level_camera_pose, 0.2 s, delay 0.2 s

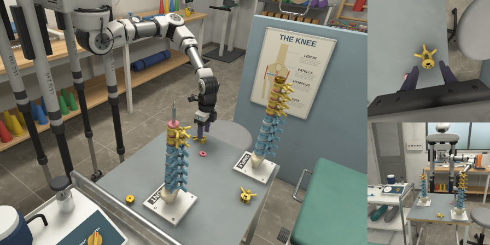R 120 639 880, 1 100 0, 52 -1 85, 52. Base. Camera 1407, 3 56 83, 100 -5 0
R530660470501600500552499585052 B500500500

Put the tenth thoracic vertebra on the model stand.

R530666470501600500552499586052
